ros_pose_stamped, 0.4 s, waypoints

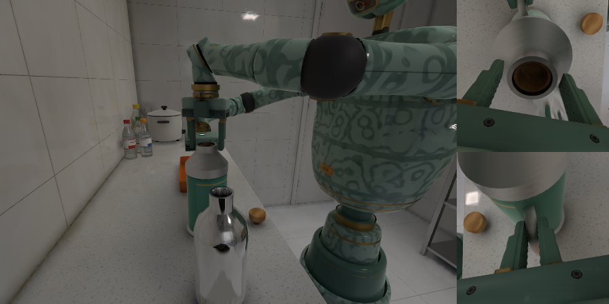R 527 -80 159, 0 75 -66, 100 -1 0, 14. L 527 4 257, -1 1 -100, -90 43 1, 68. Base. Camera 585 541 412, -20 -93 -31, -98 21 2
right_pose: {position: {x: 0.5273, y: -0.0805, z: 0.1590}, orientation: {x: -0.648, y: -0.642, z: -0.291, w: 0.290}}
right_gripper: {position: 0.0136}
left_pose: {position: {x: 0.5269, y: 0.0036, z: 0.2567}, orientation: {x: 0.532, y: -0.847, z: -0.005, w: 0.001}}
left_gripper: {position: 0.0682}
base: {forward: 0.0000, left: 0.0000, turn_left: 0.000}

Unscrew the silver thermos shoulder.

right_pose: {position: {x: 0.5270, y: -0.0808, z: 0.1599}, orientation: {x: -0.647, y: -0.642, z: -0.291, w: 0.290}}
right_gripper: {position: 0.0000}
left_pose: {position: {x: 0.5266, y: 0.0033, z: 0.2560}, orientation: {x: 0.173, y: -0.985, z: -0.004, w: 0.001}}
base: {forward: 0.0001, left: 0.0002, turn_left: 0.000}
